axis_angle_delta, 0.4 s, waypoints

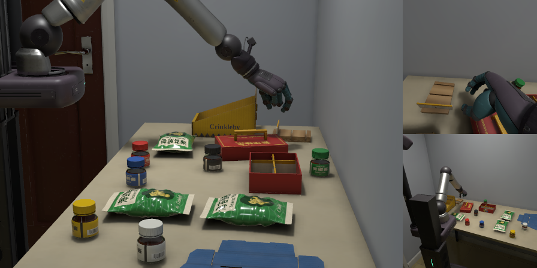R 731 90 124, 21 37 -90, 88 -47 1, 30, tips 15 24 124, 24 69 125, 6 70 125, -10 40 66, -21 39 60. Base. Camera 472 -1603 458, 2 97 -24, 100 -2 0

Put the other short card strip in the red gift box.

position: 1.7 7.0 -3.8; rotation: 0.05 0.03 1.00 15.8; gripper: 3.1; thumb: 0.0 0.0 0.0; index: 0.0 0.0 0.0; middle: 0.0 0.0 0.0; ring: 0.0 0.0 0.0; little: 0.0 0.0 -0.1
base: 0.0 -0.1 0.0
